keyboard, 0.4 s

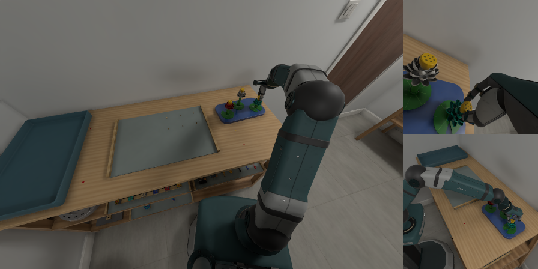R 353 510 673, 0 100 0, 27 0 96, 6, tips 9 32 125, 22 62 126, 7 45 69. Camera 616, 0 80 61, 100 0 0

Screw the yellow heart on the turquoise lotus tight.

> x6 thumb 1 -8 2 index -3 9 3
